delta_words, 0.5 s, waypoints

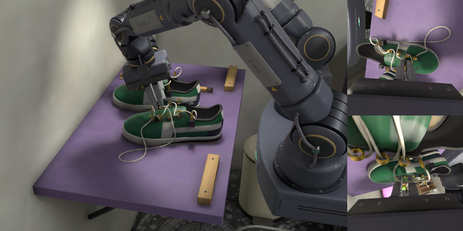R -43 552 963, 26 71 -65, 96 -27 8, 13. L -42 532 897, 27 96 6, -96 28 -8, 5. Base. Camera 645, 0 54 84, 100 0 0

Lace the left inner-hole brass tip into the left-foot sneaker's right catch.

R down 1 L right 3 down 7 away 1 tipnear 2 close 5
